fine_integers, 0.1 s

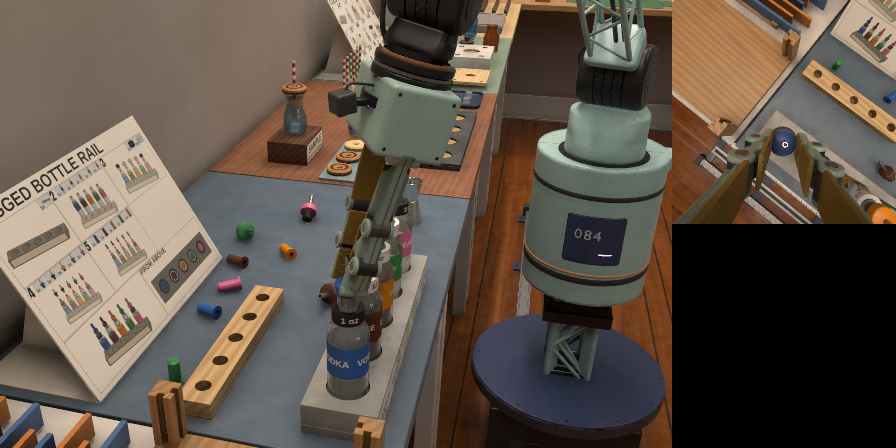R 947 -358 220, 13 -23 -96, -87 -50 0, 31. Base. Camera 1703 -175 665, -87 -23 -44, -26 97 0
94734,-35797,21985,25840,-15002,3485,3147,0,0,0

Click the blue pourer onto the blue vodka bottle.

94733,-35796,21884,25852,-15006,3469,5576,-10,0,0
